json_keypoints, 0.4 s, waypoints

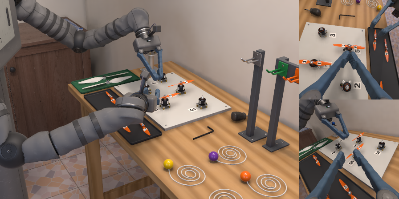R 594 -47 936, 24 94 -24, 97 -25 -1, 25. L 618 100 935, 31 -61 -73, -89 -45 0, 0. Camera 608 -1241 1520, -1 89 -45, 100 1 -1
{"right": {"points": [565.7, -159.9, 965.2, 572.7, -41.5, 936.3, 616.0, -52.6, 936.0]}, "left": {"points": [581.6, 173.4, 1022.9, 609.4, 95.9, 934.9, 627.3, 105.0, 934.9]}}

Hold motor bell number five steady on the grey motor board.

{"right": {"points": [597.3, -159.1, 918.6, 603.4, -40.2, 891.4, 646.8, -50.9, 891.4]}, "left": {"points": [583.3, 171.5, 1021.8, 611.3, 94.6, 933.5, 629.1, 103.7, 933.4]}}
